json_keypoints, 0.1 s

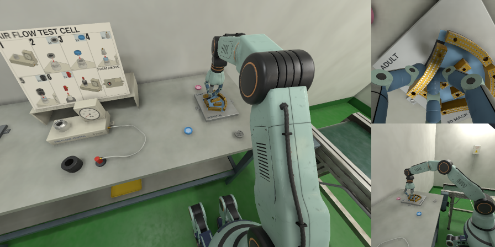R 601 -88 870, 3 1 -100, -93 -36 -3, 6, tips 0 -19 146, 6 4 145, -6 4 146. Base. Head -14 52. Camera 62 192 1364, 60 -15 -79, -24 -97 0
{"arm": {"points": [597.1, -90.0, 989.7, 612.8, -83.7, 870.2, 588.7, -93.0, 869.3], "thumb": [0.0, -19.2, 146.0], "index": [5.6, 3.8, 145.3], "middle": [-5.5, 3.7, 145.6]}, "base": [0.0, 0.0, 0.000], "head": [-0.244, 0.908]}

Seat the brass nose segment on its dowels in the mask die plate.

{"arm": {"points": [596.2, -90.1, 985.7, 611.7, -84.2, 866.3, 590.0, -92.6, 865.3], "thumb": [0.0, -6.6, 139.4], "index": [-10.3, -5.9, 134.1], "middle": [10.6, -6.0, 134.3]}, "base": [0.0, -0.2, 0.000], "head": [-0.246, 0.906]}
